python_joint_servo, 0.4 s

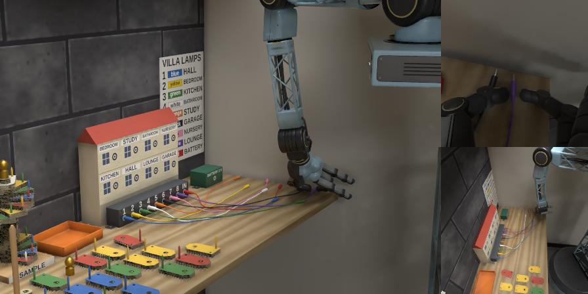R joints 43 83 -5 105 56 -40 96, 317 -520 11, -23 -61 -76, -96 25 10, 16, tips 0 -20 157, 30 125 157, 0 18 160, -30 125 157. Torso joints 827. Base. Camera 234 1791 709, 17 -96 -23, -98 -17 0
arm.servo_j([0.748, 1.453, -0.080, 1.836, 0.977, -0.706, 1.676])
arm.gripper.move(0.016)
arm.move_thumb(0.000, -0.020, 0.157)
arm.move_index(0.030, 0.125, 0.157)
arm.move_middle(0.000, 0.018, 0.160)
arm.move_ring(-0.030, 0.125, 0.157)
torso.move(0.827)
base.move(0.000, 0.000, 0.000)

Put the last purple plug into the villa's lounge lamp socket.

arm.servo_j([0.743, 1.460, -0.080, 1.831, 0.991, -0.704, 1.667])
arm.move_thumb(0.000, -0.022, 0.158)
arm.move_index(0.030, 0.126, 0.156)
arm.move_middle(0.000, 0.019, 0.160)
